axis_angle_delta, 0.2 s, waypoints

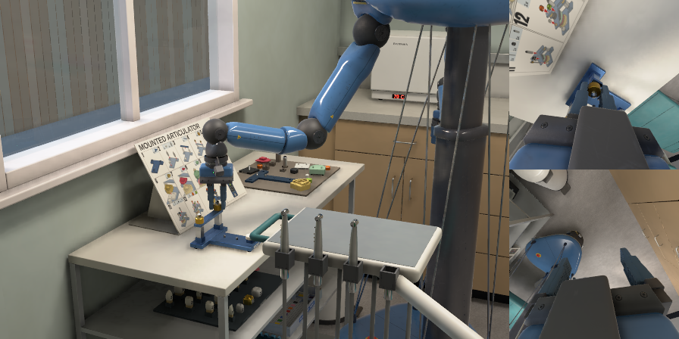R 319 -456 883, 0 0 -100, 0 -100 0, 94. L 171 730 892, 0 0 -100, -60 -80 0, 24. Base. Camera -1419 1698 1563, 79 -55 -29, -57 -82 -1

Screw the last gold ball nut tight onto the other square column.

right position: 0.0 0.0 0.0
left position: 0.1 -0.1 -0.1; rotation: 0.00 0.00 -1.00 26.5; gripper: 0.0
base: 0.0 0.0 0.0
